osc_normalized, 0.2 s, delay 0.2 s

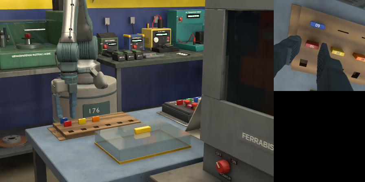R 451 -236 58, 0 0 -100, 1 100 0, 36. Base. Camera 1811 -702 499, -85 48 -24, 49 87 0

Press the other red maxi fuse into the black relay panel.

[-0.003, -0.001, -0.066, 0.000, 0.000, 0.000, 0.20, 0.000, 0.000, 0.000]
